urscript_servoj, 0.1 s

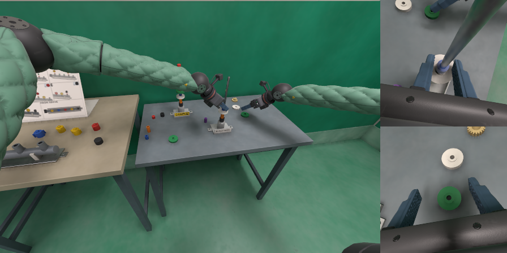R joints 107 74 -120 103 -90 29 1, 831 -496 74, 63 33 -71, 46 -89 0, 76. L joints 107 11 -113 98 -82 24 10, 737 -298 150, 16 -69 -71, -98 -22 0, 29. Torso joints 517. Camera 146 -21 546, 76 -13 -64, -18 -98 0
servoj([1.8605, 1.2901, -2.1026, 1.8029, -1.5786, 0.5145, 0.0255]) # right
rq_move(79) # right
servoj([1.8744, 0.1866, -1.9671, 1.7134, -1.4384, 0.4190, 0.1680]) # left
rq_move(188) # left
set_torso([0.517])

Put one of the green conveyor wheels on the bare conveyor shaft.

servoj([1.8606, 1.2897, -2.1026, 1.8031, -1.5794, 0.5148, 0.0264]) # right
servoj([1.8766, 0.2027, -1.9689, 1.7287, -1.4416, 0.4180, 0.1670]) # left
